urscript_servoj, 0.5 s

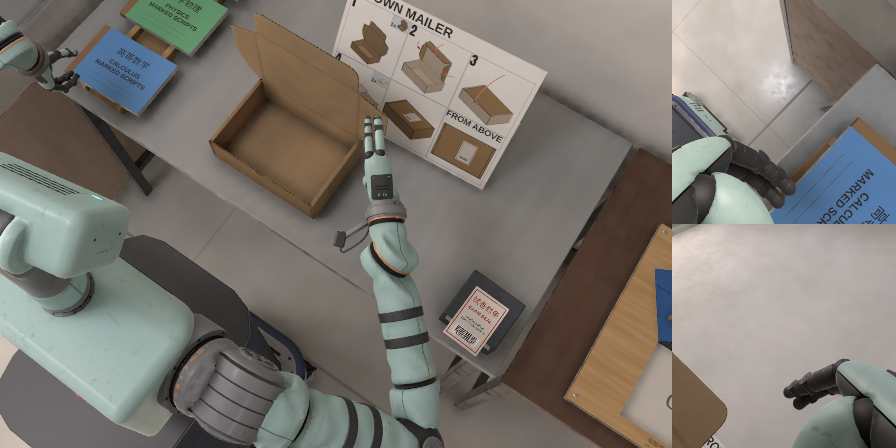R joints 17 54 -21 125 20 -14 44, 486 -154 324, 66 52 -53, 42 33 85, 81, tips 13 -10 103, 18 89 104, 3 90 105. L joints -16 111 -16 118 -111 39 26, 360 488 176, 82 3 -58, 58 2 82, 35, tips 13 -16 105, 18 -64 105, 3 -63 105. Torso joints 298. Base. Camera 51 -390 1318, 27 20 -94, 57 -82 -1
servoj([0.2928, 0.9497, -0.3717, 2.1760, 0.3449, -0.2424, 0.7654]) # right
rq_move(0) # right
set_thumb([0.013, -0.010, 0.103]) # right
set_index([0.018, 0.089, 0.104]) # right
set_middle([0.003, 0.090, 0.105]) # right
servoj([-0.2794, 1.9322, -0.2843, 2.0649, -1.9362, 0.6728, 0.4511]) # left
rq_move(143) # left
set_thumb([0.013, -0.016, 0.105]) # left
set_index([0.018, -0.064, 0.105]) # left
set_middle([0.003, -0.063, 0.105]) # left
set_torso([0.298])
set_base([0.000, 0.000, 0.0000])

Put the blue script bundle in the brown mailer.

servoj([0.2852, 0.9572, -0.3129, 2.2409, 0.3862, -0.2819, 0.7457]) # right
servoj([-0.1333, 2.0895, -0.4934, 2.1204, -1.8382, 0.4797, 0.5383]) # left
rq_move(142) # left
set_thumb([0.013, -0.015, 0.105]) # left
set_index([0.018, -0.064, 0.106]) # left
set_middle([0.003, -0.064, 0.105]) # left
set_torso([0.247])
set_base([0.000, 0.000, -0.0001])
